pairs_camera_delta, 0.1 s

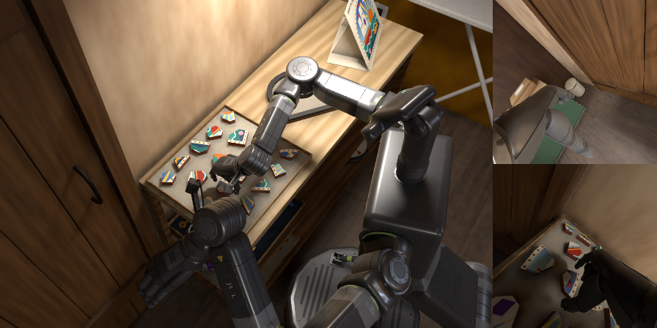R -65 65 1411, 2 57 82, -81 -47 35, 45, tips 15 6 125, 15 89 126, 6 44 74, -10 40 66, -21 39 60. L -144 228 913, 2 57 82, 93 -31 19, 96, tips 15 12 123, 21 -106 124, 4 -106 125, -13 -107 122, -28 -104 102. Base. Camera 1240, -1 -57 -82

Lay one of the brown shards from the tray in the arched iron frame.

R: position x=+0 y=+2 z=+1 rotation rx=+0.0 ry=-0.1 rz=+0.0 grip=+1 thumb thumb_x=+0 thumb_y=+0 thumb_z=+0 index index_x=+0 index_y=+0 index_z=+0 middle middle_x=+0 middle_y=+0 middle_z=+0 ring ring_x=+0 ring_y=+0 ring_z=+0 little little_x=+0 little_y=+0 little_z=-1 | L: position x=+0 y=+0 z=+0 rotation rx=+0.0 ry=+0.0 rz=+0.0 | base forward=+0 left=+0 turn_left=+0.0
